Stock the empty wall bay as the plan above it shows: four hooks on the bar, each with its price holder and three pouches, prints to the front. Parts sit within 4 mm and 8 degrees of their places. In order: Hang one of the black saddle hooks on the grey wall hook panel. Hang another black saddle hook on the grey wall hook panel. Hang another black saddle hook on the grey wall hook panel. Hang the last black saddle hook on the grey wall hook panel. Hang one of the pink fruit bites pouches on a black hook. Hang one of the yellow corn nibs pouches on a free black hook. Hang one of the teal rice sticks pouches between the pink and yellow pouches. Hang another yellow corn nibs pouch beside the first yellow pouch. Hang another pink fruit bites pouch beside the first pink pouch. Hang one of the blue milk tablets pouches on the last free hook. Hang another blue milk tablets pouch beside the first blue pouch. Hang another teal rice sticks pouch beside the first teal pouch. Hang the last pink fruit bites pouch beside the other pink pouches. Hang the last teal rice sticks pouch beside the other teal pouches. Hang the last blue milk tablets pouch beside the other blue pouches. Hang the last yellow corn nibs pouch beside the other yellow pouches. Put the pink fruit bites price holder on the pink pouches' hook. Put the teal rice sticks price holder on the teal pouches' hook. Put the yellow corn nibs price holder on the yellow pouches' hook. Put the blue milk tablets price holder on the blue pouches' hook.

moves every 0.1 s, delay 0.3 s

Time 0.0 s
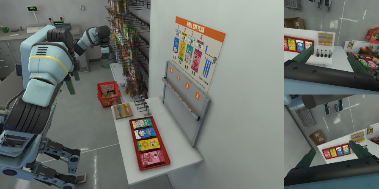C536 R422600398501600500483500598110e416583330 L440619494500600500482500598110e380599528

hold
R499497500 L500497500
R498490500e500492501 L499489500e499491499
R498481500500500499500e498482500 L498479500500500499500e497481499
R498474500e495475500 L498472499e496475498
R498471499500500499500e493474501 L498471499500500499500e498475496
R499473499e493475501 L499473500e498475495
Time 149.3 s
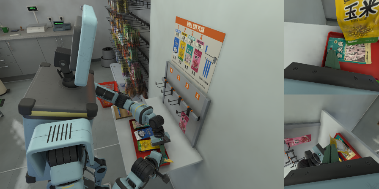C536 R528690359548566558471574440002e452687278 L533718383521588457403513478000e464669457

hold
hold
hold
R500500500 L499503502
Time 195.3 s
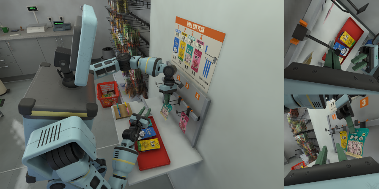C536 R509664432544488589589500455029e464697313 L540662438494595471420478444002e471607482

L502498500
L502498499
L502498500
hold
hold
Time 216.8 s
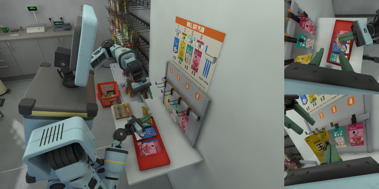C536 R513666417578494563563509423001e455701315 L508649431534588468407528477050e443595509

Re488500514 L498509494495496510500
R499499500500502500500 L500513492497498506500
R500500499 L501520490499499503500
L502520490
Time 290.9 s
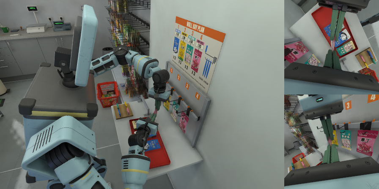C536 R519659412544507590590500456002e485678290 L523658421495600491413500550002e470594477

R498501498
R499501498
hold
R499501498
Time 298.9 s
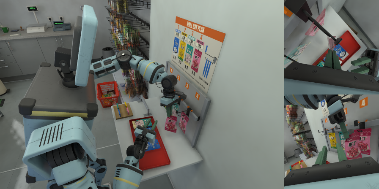C536 R517664406545489588589500454030e467688287 L541666414505597476431486429002e474598468

R492487491491499505500e521476486 L486497501502523497500
R495492494493499503500 L484497503502526497500
R498496499 L485496504503528497500
R501498502 L486495505503528497500
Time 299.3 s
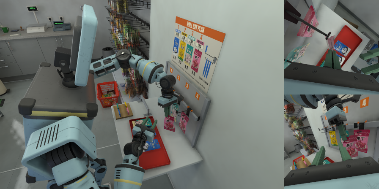C536 R514658402544502590590500456044e475679280 L537666414503597477417490445002e474597470

R502500503 L486494505502528498500
R501501503 L487493507501528498500e496497508
R501501503 L488491507501528498500
R501500503 L489490509501527498500
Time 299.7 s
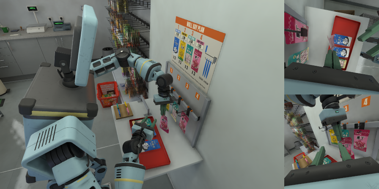C536 R514657402544506590590500456044e479674279 L531664416499598480401496483002e472596474

R501500503 L491491509501525499500
R502500503 L493492508501521499500
L495494506500515499500
R501500501 L497496504500510499500
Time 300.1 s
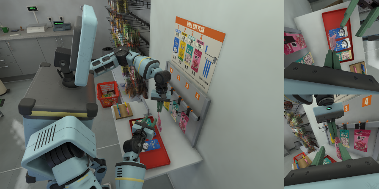C536 R514657403544506590590500456044e480675280 L526660419495598483403499524002e470595478

L498498501500505500500
L499499500
hold
hold
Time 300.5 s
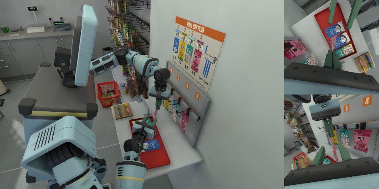C536 R514657404544506590590500456044e480675281 L524658422493598484410500543002e469595480

hold
hold
hold
hold
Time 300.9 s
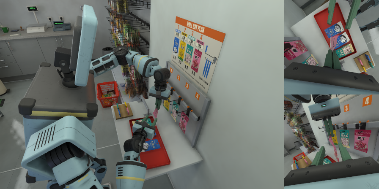C536 R515657404544506590590500456044e480675281 L524658422493598484410500544002e469595480

hold
hold
hold
hold
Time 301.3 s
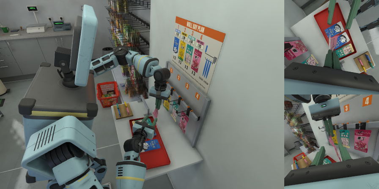C536 R515657404544506590590500456044e480675281 L524658422493598484410500544002e469595480

hold
hold
hold
hold
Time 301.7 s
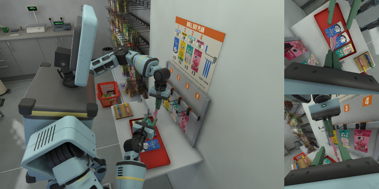C536 R515657404544506590590500456044e480675281 L524658422493598484410500544002e469595480

hold
hold
hold
hold
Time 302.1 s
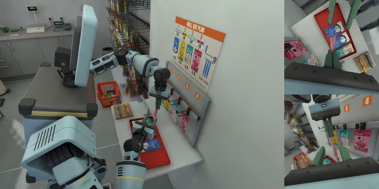C536 R515657404544506590590500456044e480675281 L524658422493598484410500544002e469595480

hold
R502501503500500501486
R504502507
R506503512
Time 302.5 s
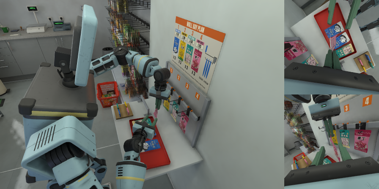C536 R515657404544506590590500456044e480675281 L524658422493598484410500544002e469595480

R508503514
R508502514
R506501513
R504501510
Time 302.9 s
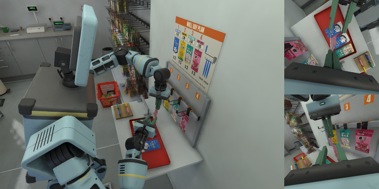C536 R517658408543507590590501456030e482676284 L524658422493598484410500544002e469595480

R504501506
R502500503
hold
hold
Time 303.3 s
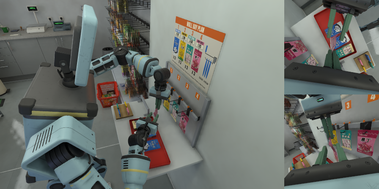C536 R519659413543507590590501456030e485678290 L524658422493598484410500544002e469595480

R500500500500500499478
hold
hold
hold
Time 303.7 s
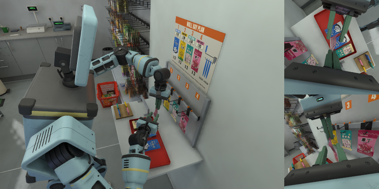C536 R519659413543507590590500456030e485678291 L524658422493598484410500544002e469595480

R500500500500500501495
hold
hold
hold
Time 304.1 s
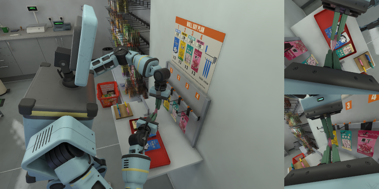C536 R519659413543506590590500456002e485678290 L524658422493598484410500544002e469595480

hold
hold
hold
hold
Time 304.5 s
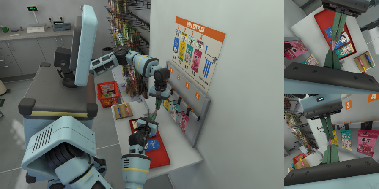C536 R519659413543507590590501456002e485678291 L524658422493598484410500544002e469595480

L500500500500500500510
L500500500500500500508
hold
hold
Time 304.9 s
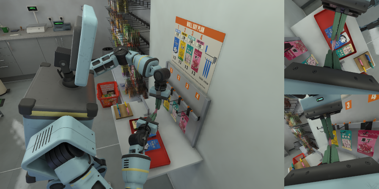C536 R519659413543507590590501456002e485678291 L524658422493598484410500544002e469595480

hold
L500502500
L500504499
L500505499
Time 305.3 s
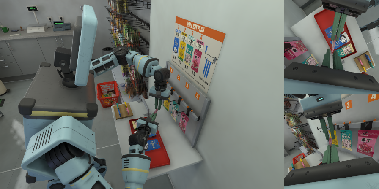C536 R519659413543507590590501456002e485678291 L524658422493598484410500544010e469595480

L500504499
L499503500
hold
hold
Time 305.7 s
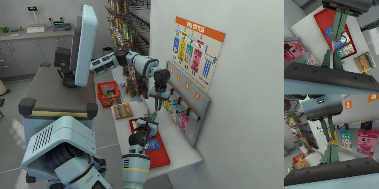C536 R519659413543507590590501456002e485678291 L524659421493598484410500544010e469596480

L501500500500500500497
hold
hold
hold
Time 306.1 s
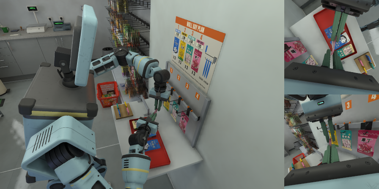C536 R519659413543507590590501456002e485678291 L523660421493598484410500544010e469596480

L500500500500500500495
hold
hold
hold
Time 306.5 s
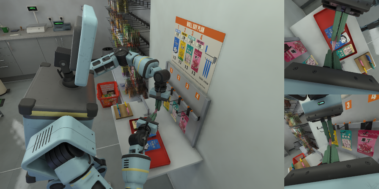C536 R519659413543507590590501456002e485678291 L524660421492598484410500544003e469596480

hold
hold
R500500499
R499501498
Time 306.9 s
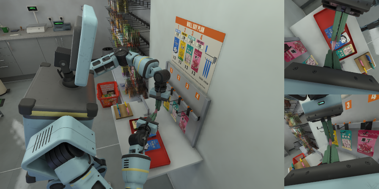C536 R519659413543507590590501456002e485678291 L524660421492598484410500544002e469596480

R499501498
R499501498
R499501498
hold
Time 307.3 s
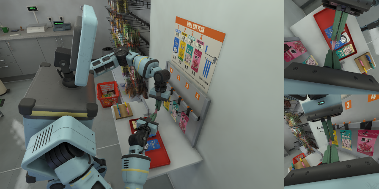C536 R519659413543507590590501456002e485678290 L524660421492598484410500544002e469596480

R499501499
R499501498
R499501498
R499501498
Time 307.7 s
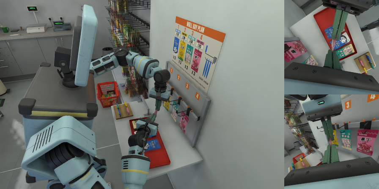C536 R519659412543507590590500456002e484678289 L524660421492598484410500544002e469596480

R499501498
R499501498
R498501498
R498501498
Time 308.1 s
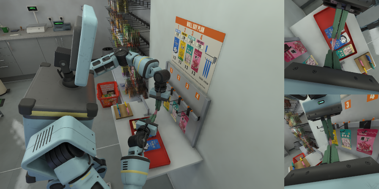C536 R519660412543507590590501456002e484678289 L524660421492598484410500544002e469596480

R499501498
R499502498
R499502498
R499501498
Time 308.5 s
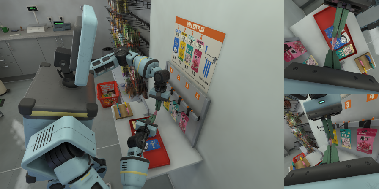C536 R518660411543507590590501456002e483678288 L523660421492598484410500544002e469597480

hold
hold
R500500500
R501499502
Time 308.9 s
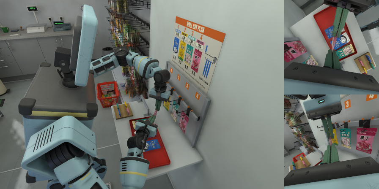C536 R518660410543507590590501456002e483678287 L523660421492598484410500544002e469597480

R502498503
R502498503
R501498503
R501498503
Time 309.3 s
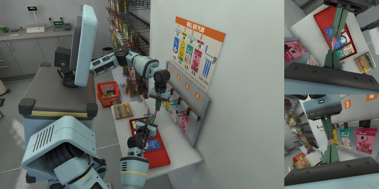C536 R518660411543507590590501456002e483678288 L523660421492598484410500544002e469597480

hold
hold
hold
hold
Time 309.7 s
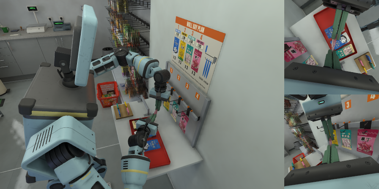C536 R519659412543507590590501456002e484678289 L524660421492598484410500544002e469596480

hold
L500500500500500500510
L500500500500500500508
hold
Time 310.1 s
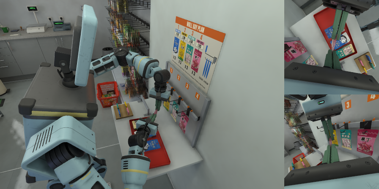C536 R519659412543507590590501456002e484678289 L524660421492598484410500544002e469596480

hold
hold
hold
hold
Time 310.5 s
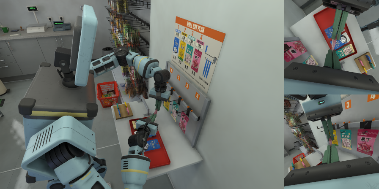C536 R519659412543507590590501456002e484678289 L524660421492598484410500544002e469596480

hold
L499500499
L498500498
L498500497
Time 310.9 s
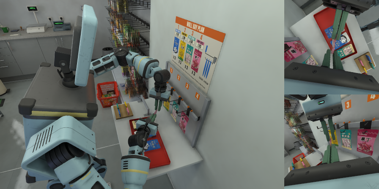C536 R519659412543507590590501456002e484678289 L524660421492598484410500544010e469596480

L499501496
L499501496
hold
hold
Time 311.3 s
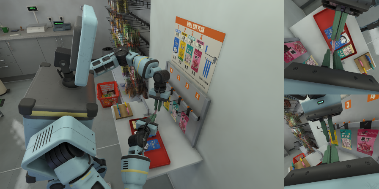C536 R519659412543507590590501456002e484678289 L523660421492598484410500544010e469596480

L500500500500500500497
hold
hold
hold
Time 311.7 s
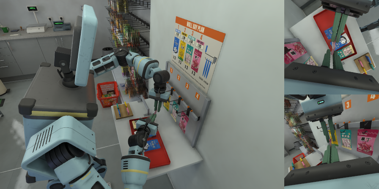C536 R519659412543507590590501456002e484678289 L523660420493598484410500544010e470596479

L499500500500500500495
hold
hold
R502500498499501500500 L502500499500499500500
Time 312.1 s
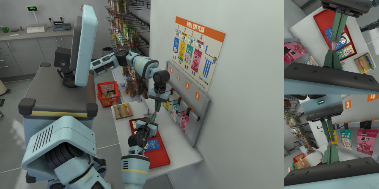C536 R519659412543507590590501456002e484678289 L523660420492598484410500544002e470596479

R504501496498502500500 L504501498500497500500e502498495
R508502493 L507502496499494501500e503499493
R512503491499502501500 L510502494498490501500
R516503489498502501500 L513503493498487502500
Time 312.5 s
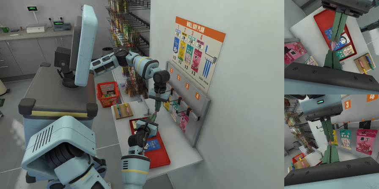C536 R519659412544508589590500456002e484677289 L523660420493598484410500543002e470596479

R519503488498502501500 L516504492498486502500
R522503489499502501500 L517504492497485502500
R523503491499502501500e504493495 L517504493497485502500
R523502493498502500500 L518503495498485502500
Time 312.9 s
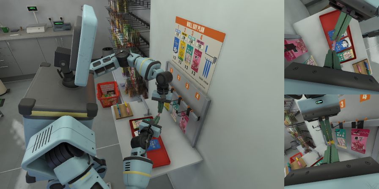C536 R525660408546510588588500453002e485675286 L528661417493598481404498528002e471597476

R523502495498502501500 L518504496498486502500
R523503496499502501500 L518503497497486503500
R523503496499502501500 L518503497497486503500
R521502497498502501500 L516503498498488502500
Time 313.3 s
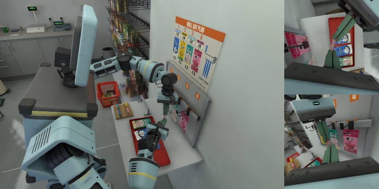C536 R535662404549513586587500451002e488671283 L535663414494597476400495506002e474601470

R518502498498502501500 L514502499498490502500
R513502499498502501500 L511502499499492502500
R508501500499502501500 L507502500499495501500
R504500500 L504500500500498500500
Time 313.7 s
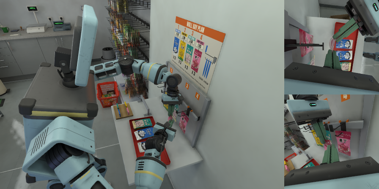C536 R544663403551515585586500449002e492667284 L543664413495596471401491488002e477605465

hold
hold
hold
hold
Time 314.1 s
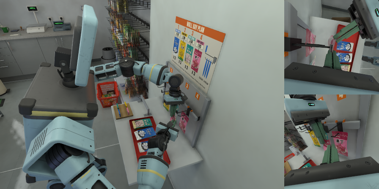C536 R547663403552517584585500447002e493665285 L546665413495595470402489481002e478607462

hold
hold
hold
hold
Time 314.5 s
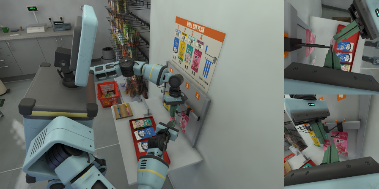C536 R547663403552517584585500447002e493665285 L546665413496595470402490482002e478607462

hold
hold
hold
hold
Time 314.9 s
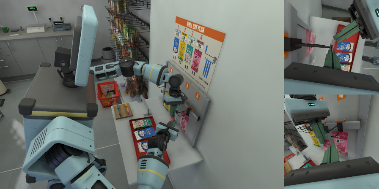C536 R547663403552517584585500447002e493665285 L545665413496595470402490482002e478607462

hold
hold
hold
hold
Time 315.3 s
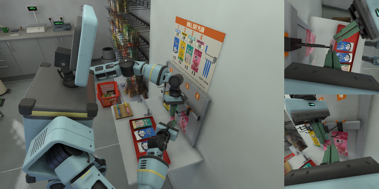C536 R547663403552517584585500447002e493665285 L545665413496595470402490482002e478607462

hold
hold
hold
R502499500 L501499501
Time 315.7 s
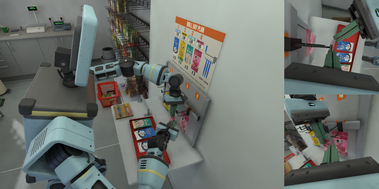C536 R547663403552517584585500447002e493665285 L545665413496595470402490482002e478607462

R504498500 L502497503
R505496501 L504496504
R505496502 L505496504
R505496503 L505496503
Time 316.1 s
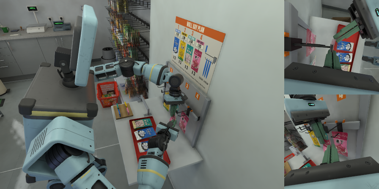C536 R548663404552517584585500447002e493665285 L546664413496595470402490481002e478607462

R506496503 L506496503
R506497502 L506497503
R505498501 L505498502
hold
